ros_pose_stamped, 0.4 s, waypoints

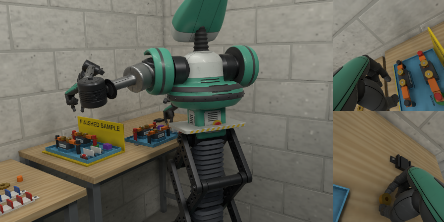R 635 -86 15, 0 0 -100, 96 27 0, 11, tips 15 27 124, 15 62 126, 7 44 70, -10 40 62, -21 40 55. L 310 502 225, 0 0 -100, -71 -71 0, 17, tips 15 -24 124, 15 -69 125, 7 -44 74, -10 -40 66, -22 -39 59. Base. Camera -1193 642 502, 91 -36 -20, -37 -93 -3
right_pose: {position: {x: 0.6346, y: -0.0864, z: 0.0153}, orientation: {x: 0.604, y: 0.797, z: 0.000, w: 0.001}}
right_gripper: {position: 0.0108}
right_thumb: {thumb_x: 0.0154, thumb_y: 0.0274, thumb_z: 0.1240}
right_index: {index_x: 0.0155, index_y: 0.0625, index_z: 0.1257}
right_middle: {middle_x: 0.0068, middle_y: 0.0439, middle_z: 0.0697}
right_ring: {ring_x: -0.0098, ring_y: 0.0403, ring_z: 0.0616}
right_little: {little_x: -0.0208, little_y: 0.0400, little_z: 0.0553}
left_pose: {position: {x: 0.3105, y: 0.5022, z: 0.2250}, orientation: {x: 0.924, y: -0.383, z: 0.000, w: 0.002}}
left_gripper: {position: 0.0173}
left_thumb: {thumb_x: 0.0154, thumb_y: -0.0240, thumb_z: 0.1244}
left_index: {index_x: 0.0150, index_y: -0.0690, index_z: 0.1252}
left_middle: {middle_x: 0.0065, middle_y: -0.0436, middle_z: 0.0741}
left_ring: {ring_x: -0.0098, ring_y: -0.0404, ring_z: 0.0662}
left_little: {little_x: -0.0215, little_y: -0.0392, little_z: 0.0592}
base: {forward: 0.0000, left: 0.0000, turn_left: 0.000}

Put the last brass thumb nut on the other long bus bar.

right_pose: {position: {x: 0.6287, y: -0.0833, z: 0.0259}, orientation: {x: 0.600, y: 0.800, z: 0.000, w: 0.001}}
right_gripper: {position: 0.0000}
right_thumb: {thumb_x: 0.0162, thumb_y: 0.0394, thumb_z: 0.1207}
right_index: {index_x: 0.0173, index_y: 0.0497, index_z: 0.1218}
right_middle: {middle_x: 0.0068, middle_y: 0.0439, middle_z: 0.0654}
right_ring: {ring_x: -0.0098, ring_y: 0.0412, ring_z: 0.0576}
right_little: {little_x: -0.0212, little_y: 0.0407, little_z: 0.0524}
left_gripper: {position: 0.0174}
left_thumb: {thumb_x: 0.0154, thumb_y: -0.0241, thumb_z: 0.1244}
left_index: {index_x: 0.0146, index_y: -0.0692, index_z: 0.1258}
left_middle: {middle_x: 0.0057, middle_y: -0.0436, middle_z: 0.0740}
left_ring: {ring_x: -0.0098, ring_y: -0.0404, ring_z: 0.0664}
left_little: {little_x: -0.0213, little_y: -0.0392, little_z: 0.0592}
